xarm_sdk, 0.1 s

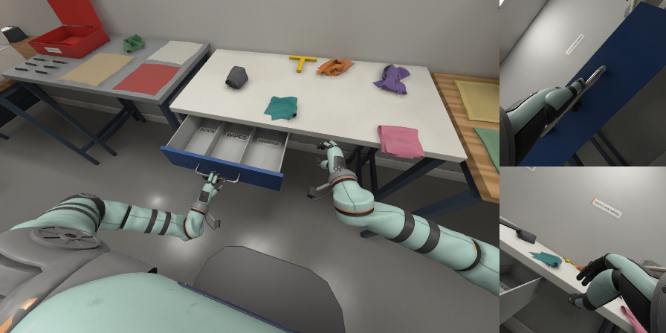R 518 -68 870, 60 34 -72, 76 0 64, 25, tips 12 21 104, 18 58 105, 3 58 105. L 407 278 695, 82 1 -58, -58 0 -82, 0, tips 54 -80 67, 19 -68 88, 4 -71 93. Base. Head 18 48. Camera 157 25 1308, 49 21 -85, 30 -95 -5
right.set_servo_cartesian([517.9, -67.8, 869.9, 138.1, -15.1, 103.4])
right.set_gripper_position(264)
right.move_thumb(12.3, 20.8, 104.5)
right.move_index(18.2, 58.5, 105.3)
right.move_middle(3.1, 58.5, 105.3)
left.set_servo_cartesian([406.8, 277.9, 695.2, -125.4, 0.1, -89.6])
left.set_gripper_position(0)
left.move_thumb(54.3, -80.5, 66.9)
left.move_index(19.3, -67.6, 88.3)
left.move_middle(4.0, -70.9, 93.0)
base.move(0.0, 0.0, 0.0)
head.move(17.9, 48.1)

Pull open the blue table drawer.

right.set_servo_cartesian([518.0, -67.8, 870.1, 138.1, -15.1, 103.4])
right.set_gripper_position(267)
right.move_thumb(12.4, 20.8, 104.5)
right.move_index(18.1, 58.2, 105.3)
right.move_middle(3.2, 57.8, 105.2)
left.set_servo_cartesian([404.8, 278.3, 694.8, -125.0, 0.1, -89.7])
left.move_thumb(54.4, -80.5, 66.8)
left.move_index(19.4, -64.6, 86.7)
left.move_middle(3.9, -71.1, 93.1)
